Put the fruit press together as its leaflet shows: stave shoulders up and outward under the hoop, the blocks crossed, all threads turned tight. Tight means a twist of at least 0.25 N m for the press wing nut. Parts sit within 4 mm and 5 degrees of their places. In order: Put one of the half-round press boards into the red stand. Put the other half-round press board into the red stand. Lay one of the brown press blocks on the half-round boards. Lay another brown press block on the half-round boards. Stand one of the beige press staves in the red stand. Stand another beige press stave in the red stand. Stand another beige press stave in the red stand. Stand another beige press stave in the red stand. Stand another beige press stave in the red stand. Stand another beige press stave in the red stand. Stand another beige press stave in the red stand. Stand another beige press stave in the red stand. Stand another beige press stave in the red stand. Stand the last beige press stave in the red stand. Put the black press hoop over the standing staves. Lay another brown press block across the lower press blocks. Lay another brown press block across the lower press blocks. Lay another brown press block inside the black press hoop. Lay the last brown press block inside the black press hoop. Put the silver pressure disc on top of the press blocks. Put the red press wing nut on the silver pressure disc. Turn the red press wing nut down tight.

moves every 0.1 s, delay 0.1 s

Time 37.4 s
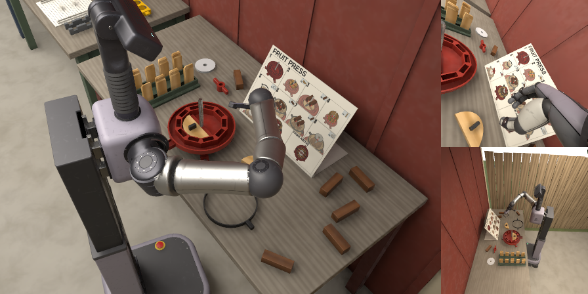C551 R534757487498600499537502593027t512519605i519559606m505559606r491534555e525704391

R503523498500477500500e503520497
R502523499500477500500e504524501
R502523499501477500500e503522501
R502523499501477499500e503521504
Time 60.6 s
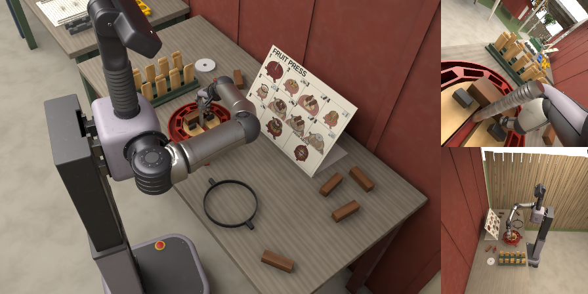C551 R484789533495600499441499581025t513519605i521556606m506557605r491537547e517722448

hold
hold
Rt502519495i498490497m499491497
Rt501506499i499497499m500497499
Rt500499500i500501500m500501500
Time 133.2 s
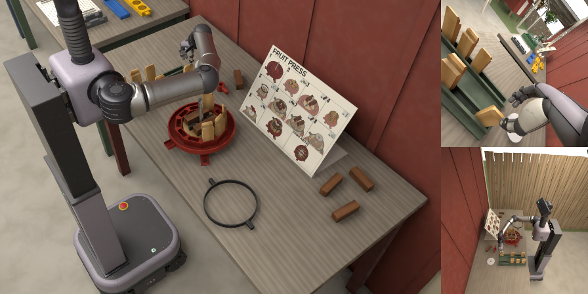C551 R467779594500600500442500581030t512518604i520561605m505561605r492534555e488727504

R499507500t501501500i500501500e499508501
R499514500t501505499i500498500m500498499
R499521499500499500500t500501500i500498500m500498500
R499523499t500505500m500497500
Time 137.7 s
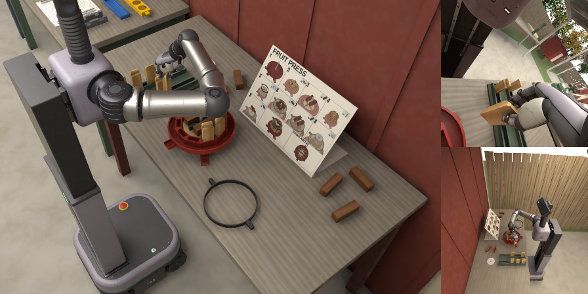C551 R451762545501600501404501529011t512526605i520549606m505550605r492536547e496722471

R522512448499481500500
R521518455499482500500e492510465
R515523470499487501500e494512478
R509522484499491500500
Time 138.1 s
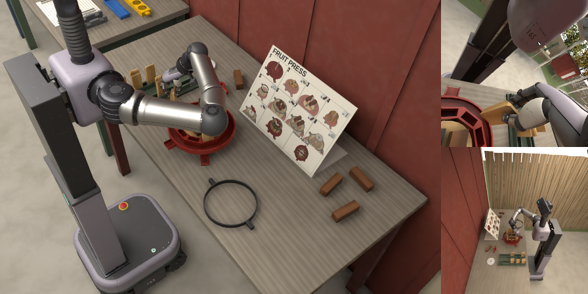C551 R458765526501600501400501507011t512526605i520549606m505550605r492536547e494724455

R503516494
hold
hold
R499500500
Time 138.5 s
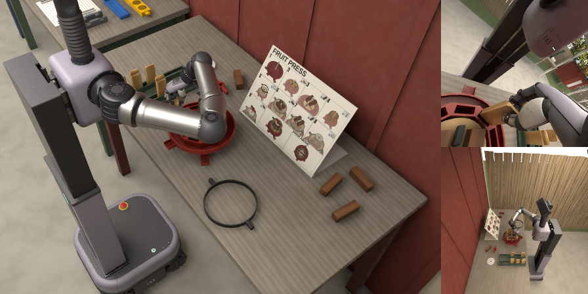C551 R461771522500600500400500499011t512526605i520549606m505550605r492536547e493727452

hold
hold
R499501501500501499500
R498503501501502497500
R498505501
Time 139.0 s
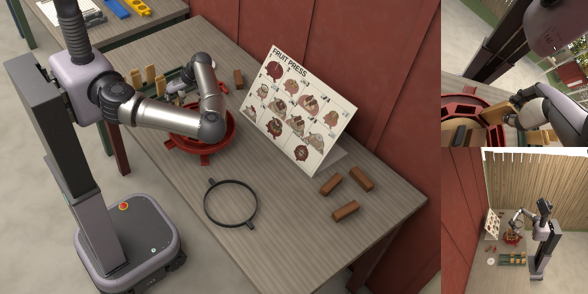C551 R461772522502600501400502500011t512526605i520549606m505550605r492536547e493727452

R498506500
R499506500
R499506500
R499506501
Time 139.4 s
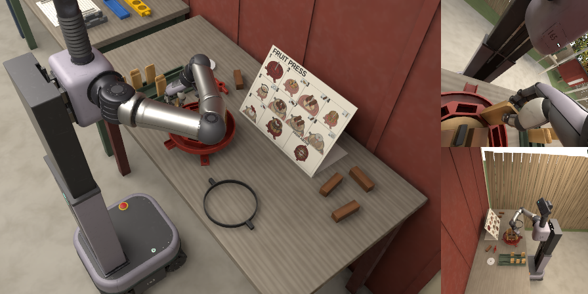C551 R460774522503600501400503501011t512526605i520549606m505550605r492536547e493727451

R499506501
R499506501
R499505500
R499505500
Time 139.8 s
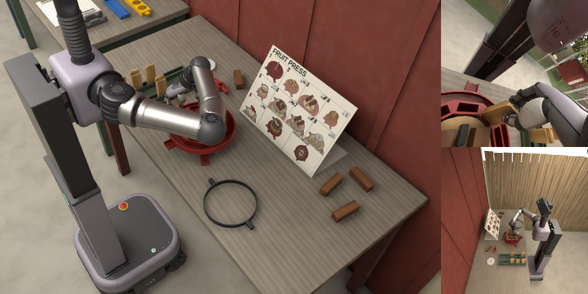C551 R460776522503600501400503501011t512526605i520549606m505550605r492536547e493728452

R499506500
R499506501
R499506501
R499505501
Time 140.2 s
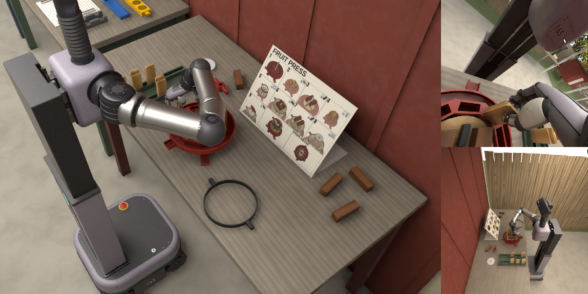C551 R460778522503600501400503501011t512526605i520549606m505550605r492536547e493728452

R499505500
R499506500
R499506500
hold
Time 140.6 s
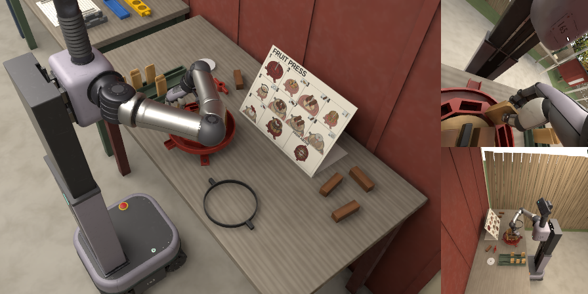C551 R460781522503600501400503501011t512526605i520549606m505549605r492536547e493729452

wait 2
Rt501509497i499495498m500496498
Rt501500500i500500501m500499500
Rt500499500i500502500m500502500
Rt500498500i500503500m500503500
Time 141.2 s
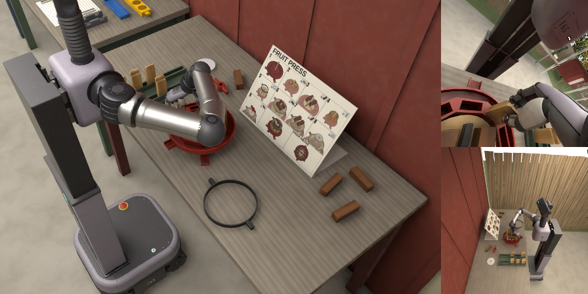C551 R460781522503600501400503501013t512524605i520550606m505550605r492536547e493729452

Rt500497500i500504499m500504500
Rt500494500i500508500m500507500r500499502
Rt500497500i500507500r500499504
Rr500499506
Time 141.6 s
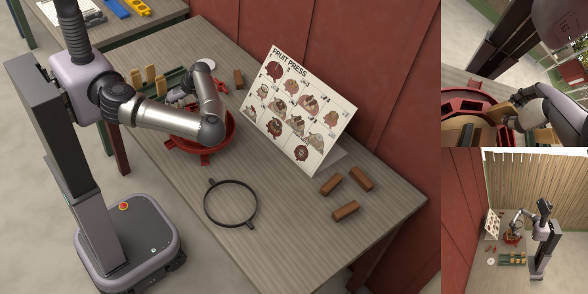C551 R460781521503600501400503501023t512520605i520556606m505556605r492535548e493729452

hold
Rr500499504
hold
Rr500500502
